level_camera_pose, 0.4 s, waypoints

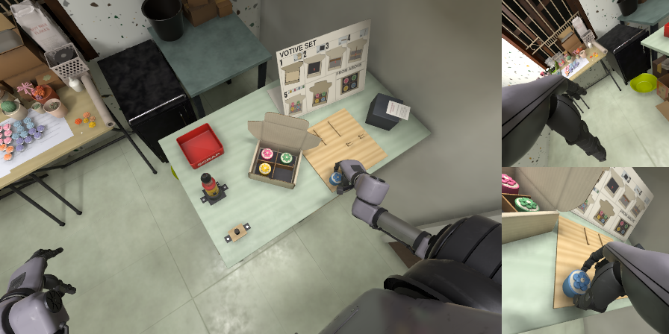R 343 881 301, 0 100 0, -3 0 100, 26, tips 14 17 124, 23 72 125, 5 43 71, -11 40 63, -27 38 57. L -505 701 -28, 0 100 0, 60 0 -80, 96, tips 15 12 123, 26 -105 124, 5 -106 125, -16 -106 122, -40 -102 103. Base. Camera 930, 0 93 36, 100 0 0
R586720325500600500497500600026t500500500i500500500m500500500r500500500l500500500 L374675243500600500560500420096t500500500i500500500m500500500r500500500l500500500 B500500500

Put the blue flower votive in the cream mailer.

R586706325500600500497500600010t503518497i499483496m500500496r500500496l500500498
